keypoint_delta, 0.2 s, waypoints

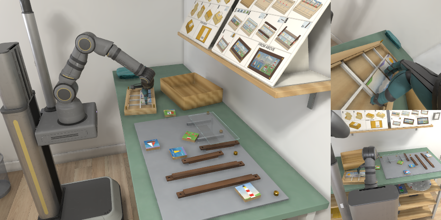R -128 592 1308, -1 100 9, -11 -9 99, 66, tips 13 0 105, 18 79 106, 3 79 106. Base. Camera 631, -1 45 89, 100 3 0

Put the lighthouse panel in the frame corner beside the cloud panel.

R500496500501501496500500505t500500500i500500500m500500500 B500500500
